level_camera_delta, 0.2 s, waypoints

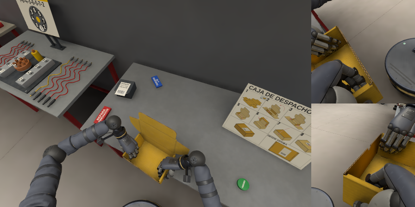R -32 870 123, -30 86 -41, -90 -11 42, 3, tips 18 38 123, 23 58 125, 4 55 124, -12 52 121, -27 53 109. L -228 858 238, -18 98 -12, -76 -6 65, 19, tips 16 -34 123, 21 -68 125, 4 -67 126, -13 -65 121, -27 -64 109. Base. Camera 1702, -7 83 55, 100 8 0

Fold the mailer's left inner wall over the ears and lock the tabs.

R499500499499500501498t498530486i497481492m501494497r501496498l500501500 L498500502488496489481t502476490i499517495m501511496r500502499l500501500 B500500500
